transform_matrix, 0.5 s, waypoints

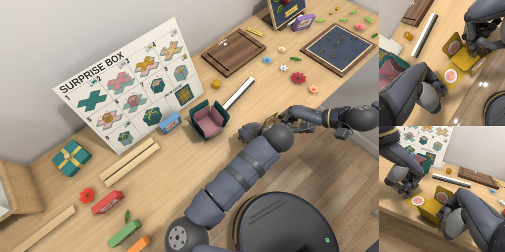R 466 -57 17, 6 45 -89, 96 22 17, 0, tips 21 44 80, 18 45 123, 6 44 74, -10 40 66, -22 38 60. L 461 63 12, -25 4 -97, -94 22 26, 0, tips 21 -44 80, 18 -45 124, 6 -43 75, -10 -40 66, -23 -39 60. Base. Camera 361 328 653, 39 -14 -91, -45 -89 -6
right matrix: -0.271 0.961 0.055 0.466 0.865 0.218 0.452 -0.057 0.422 0.170 -0.890 0.017; gripper: 0.000; thumb: 0.021 0.044 0.080; index: 0.018 0.045 0.123; middle: 0.006 0.044 0.074; ring: -0.010 0.040 0.066; little: -0.022 0.038 0.060
left matrix: -0.225 -0.941 -0.254 0.461 -0.974 0.222 0.041 0.063 0.018 0.257 -0.966 0.012; gripper: 0.000; thumb: 0.021 -0.044 0.080; index: 0.018 -0.045 0.124; middle: 0.006 -0.043 0.075; ring: -0.010 -0.040 0.066; little: -0.023 -0.039 0.060
base: 0.000 0.000 0.000

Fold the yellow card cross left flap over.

right matrix: -0.264 0.964 0.045 0.465 0.869 0.217 0.444 -0.058 0.418 0.157 -0.895 0.007; index: 0.018 0.041 0.121; middle: 0.006 0.044 0.075
left matrix: -0.225 -0.940 -0.255 0.462 -0.974 0.222 0.040 0.056 0.019 0.258 -0.966 0.021; thumb: 0.021 -0.045 0.081; index: 0.016 -0.051 0.125; middle: 0.006 -0.043 0.074; little: -0.022 -0.038 0.060
